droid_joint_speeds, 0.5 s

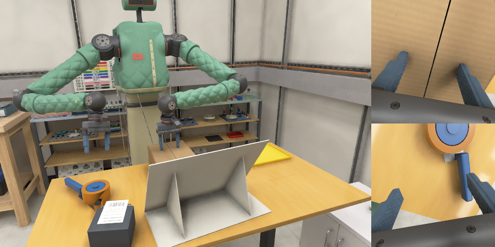R joints 36 54 -51 117 45 -88 12, 700 -322 166, 29 -9 -95, 58 -78 25, 91. L joints 62 28 -83 101 64 -88 73, 703 0 127, 0 0 -100, 1 -100 0, 69. Torso joints 829. Base. Camera 1733 -239 570, -91 29 -30, 31 95 -3

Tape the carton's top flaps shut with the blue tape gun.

[0.20, -0.06, 0.10, -0.59, 0.57, -0.22, -0.40, 0.09, 0.00, 0.00, 0.00, 0.01, 0.00, 0.00, 0.00, 0.36, 0.000, 0.000, 0.000, 0.000]
